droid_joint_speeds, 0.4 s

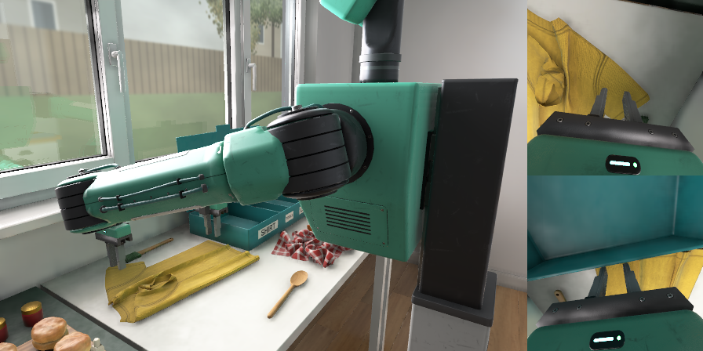R joints 81 28 -105 81 87 -72 -36, 641 -153 52, -5 -1 -100, -100 0 5, 30. L joints 74 21 -90 59 83 -80 -53, 719 169 48, -7 0 -100, 100 -1 -7, 30. Torso joints 690. Base. Camera -158 708 543, 55 -80 -24, -83 -56 0

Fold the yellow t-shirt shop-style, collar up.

[-0.02, -0.03, 0.01, -0.09, -0.05, 0.04, -0.04, 0.73, 0.00, -0.01, 0.00, -0.02, -0.09, 0.11, 0.03, 0.73, 0.000, 0.000, 0.000, 0.000]
